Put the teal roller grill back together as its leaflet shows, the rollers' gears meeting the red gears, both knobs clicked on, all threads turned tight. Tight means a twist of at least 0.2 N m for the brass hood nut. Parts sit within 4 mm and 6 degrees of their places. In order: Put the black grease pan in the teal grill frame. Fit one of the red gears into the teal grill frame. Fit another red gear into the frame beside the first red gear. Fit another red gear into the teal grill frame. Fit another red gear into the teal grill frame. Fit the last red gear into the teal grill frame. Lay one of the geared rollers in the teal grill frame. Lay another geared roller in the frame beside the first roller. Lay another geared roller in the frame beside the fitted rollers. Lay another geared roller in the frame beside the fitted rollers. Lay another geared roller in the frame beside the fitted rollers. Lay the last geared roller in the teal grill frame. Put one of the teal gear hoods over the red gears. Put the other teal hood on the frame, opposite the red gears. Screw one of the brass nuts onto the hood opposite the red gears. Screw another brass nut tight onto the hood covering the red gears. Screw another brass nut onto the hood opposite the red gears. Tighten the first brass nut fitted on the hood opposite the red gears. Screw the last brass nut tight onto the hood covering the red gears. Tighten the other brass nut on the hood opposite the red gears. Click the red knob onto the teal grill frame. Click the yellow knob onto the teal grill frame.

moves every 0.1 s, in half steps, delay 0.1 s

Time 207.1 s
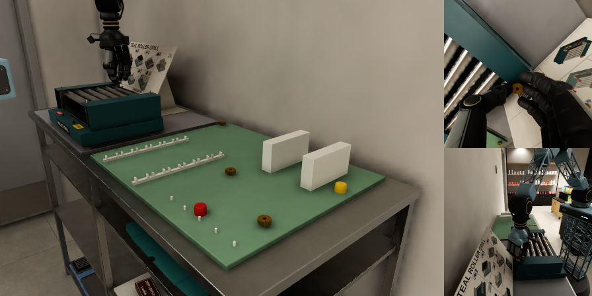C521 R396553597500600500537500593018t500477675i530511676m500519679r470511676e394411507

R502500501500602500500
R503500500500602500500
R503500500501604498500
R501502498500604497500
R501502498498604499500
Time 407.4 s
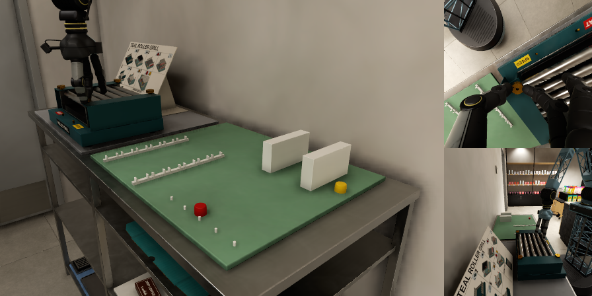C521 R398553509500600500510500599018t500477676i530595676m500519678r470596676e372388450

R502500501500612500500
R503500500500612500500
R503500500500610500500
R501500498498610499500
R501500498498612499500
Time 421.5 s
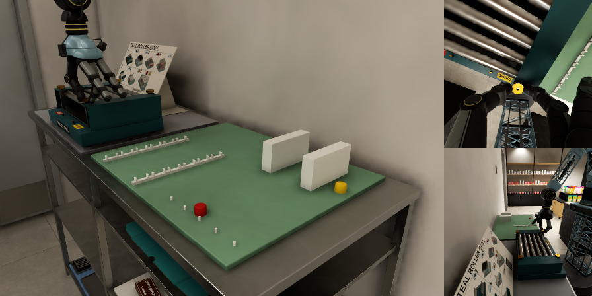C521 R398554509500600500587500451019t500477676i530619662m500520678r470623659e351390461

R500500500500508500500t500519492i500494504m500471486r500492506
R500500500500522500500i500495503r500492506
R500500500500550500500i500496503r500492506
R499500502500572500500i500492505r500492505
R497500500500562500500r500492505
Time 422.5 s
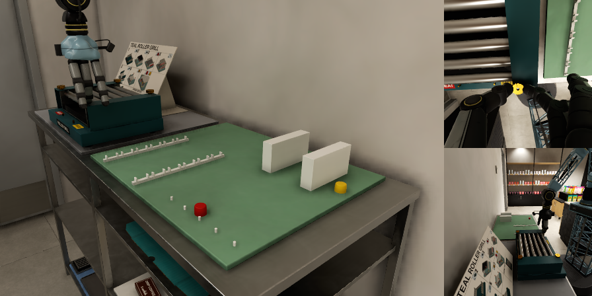C521 R398554509500600500554500416017t500478675i530602673m500519678r470601674e345392465

R499500502500518500500i500494503
R497500500500542500500r500497501
R497500500500558500500r500496501
R497500500500550500500
R499500502500532500500i500498501m500471486r500498501
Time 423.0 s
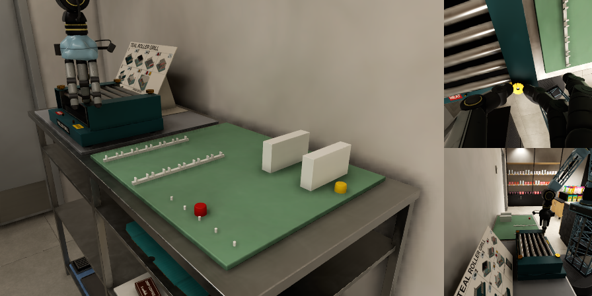C521 R398554509500600501526501403017t500479675i530596676m500519678r470596676e341393467

hold
hold
hold
R499500502500506500500
R499500502500516500500
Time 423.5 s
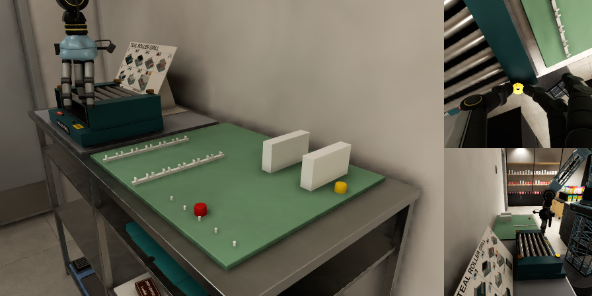C521 R398554509500600501516501401017t500479675i530595677m500519678r470595676e340393467

R499500502500534500500
R499500502500550500500
R499500502500544500500
R499502502498526499500
R499502502498512499500
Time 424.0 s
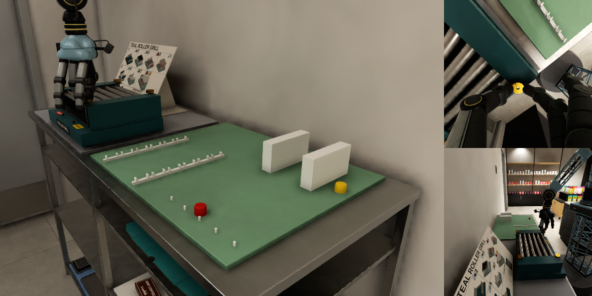C521 R398554509500600501486501401017t500479675i530595677m500519678r470595676e336395469

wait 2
Rt500513495m500477490
R499500502t500505499m500492498
Rt500499500m500500501
Rm500501500
R500502500502494501500t500499500
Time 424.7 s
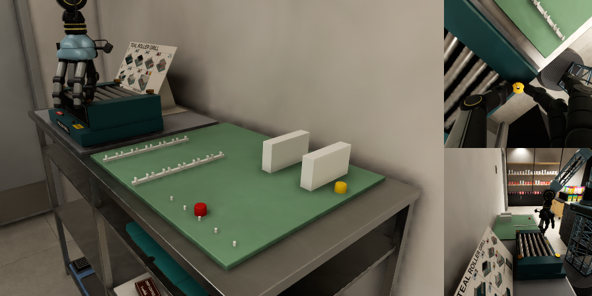C521 R398554509500600500484500401021t500477675i530595677m500522679r470595676e335395469

R501502498502484501500t500499500m500500499
R503500500503466500500t500497500m500501499
R503500500504448501500t500492500i500510495m500506499r500510495
R503502500504442501500t500491500i500517491m500508499r500519490
R504502498504448501500t500494500i500517490r500523486
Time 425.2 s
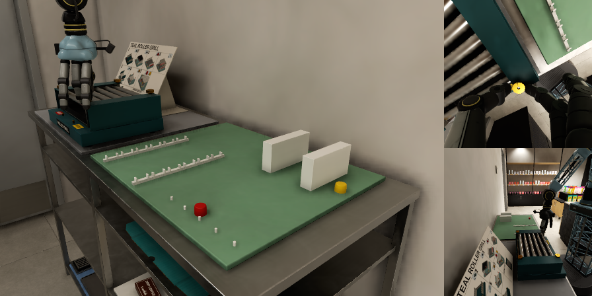C521 R398554509499600503517503402032t500471675i530603673m500527678r470604672e342393466

R501504498504468501500i500515490m500503500
R498504499503486500500i500511492m500501501
Ri500511491r500505496
Ri500508493
Rr500505496
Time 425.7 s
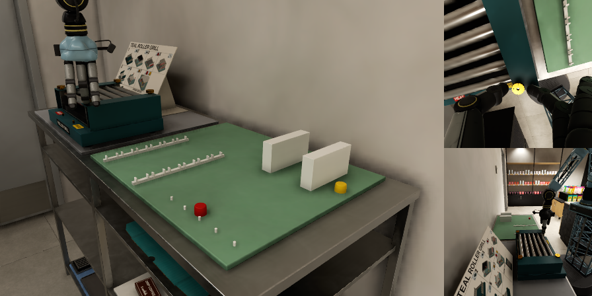C521 R398554509499600504532504405036t500469675i530621661m500529677r470619662e345392464

Ri500505496m500501502r500505496
Rr500504496
R503504503i500502498m500502502
R504504501r500504496
R504506501
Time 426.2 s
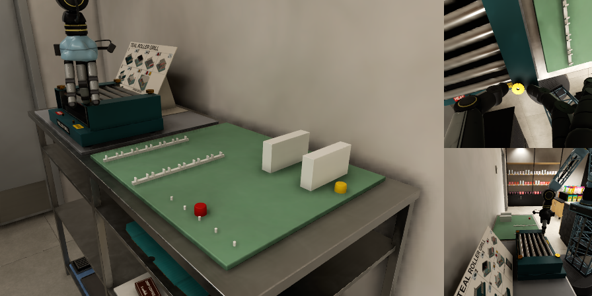C521 R398554509499600504532504405036t500469675i530624657m500528678r470621661e345392464

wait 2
Rt500503501m500498501r500503497
Rt500504500m500496500
Rt500504500
Rt500505500m500496500
Rt500505500m500496500
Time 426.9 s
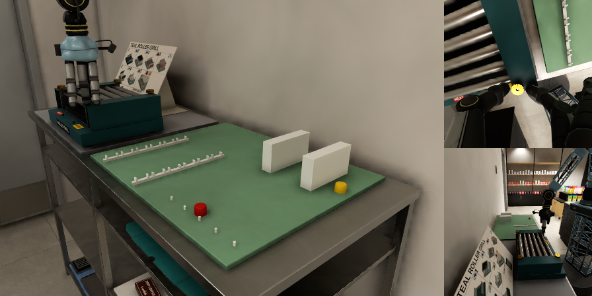C521 R399554509499600504532504405030t500472676i530624657m500525677r470621661e345392464

Rt500505500m500496501
Rt500505500
Rt500499500m500497501
Rt500499500m500496501
Rm500495500
Rt500508498i500499501m500493498
Rt500519493i500495505m500478490r500500499
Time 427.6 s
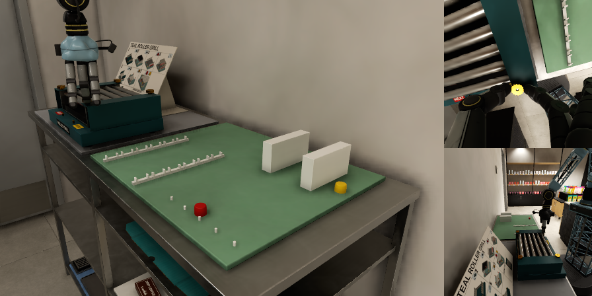C521 R399554509499600504532504405022t500475676i530624657m500521678r470620661e345392464

Rt500528488i500493506m500464482r500497503
Rt500528487i500493506m500461479r500494505
R500502500502506501500i500491507r500494505
R500502500502514501500i500493505r500493505
R497502500500536500500i500494504
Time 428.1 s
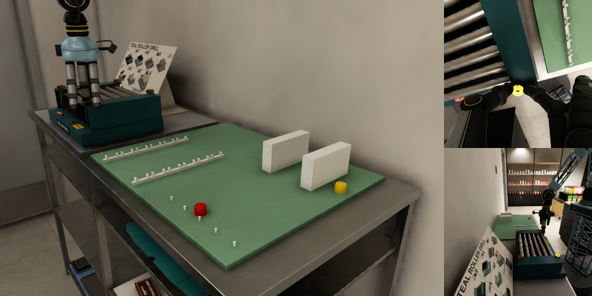C521 R399554509499600505528505404017t500479675i530611668m500520677r470612667e345392464

R497502500500564500500r500496503
R496502499500570500500r500496503
R497504500500552500500
R500504500500528500500i500503498m500461479r500499501
hold
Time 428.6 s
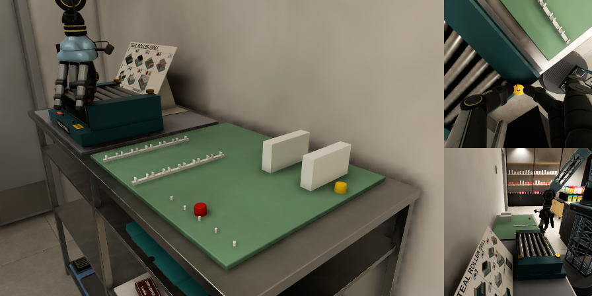C521 R398554509501600505486505401017t500480675i530604673m500520677r470607671e339393467

hold
R500502500t500519492i500503498m500469486
Rt500507498i500501499m500489497r500501499
Rt500499500i500501500m500500501r500501500
Rm500501500
R500502500500494500500t500499500i500502499
R500502500500480500500m500500499
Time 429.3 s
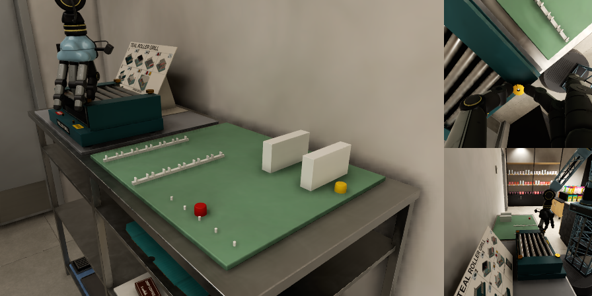C521 R399554509501600505486505401021t500478675i530604673m500522678r470606672e339393467

R500500500500454500500t500497500i500501500m500502500
R500500500500434500500t500492500i500507495m500506500r500507496
R503500500500426500500t500490500i500509494m500508500r500512491
R503500500500430500500t500493501i500515489m500508501r500513490
R502502501500452500500t500497501i500512491m500507501r500511491
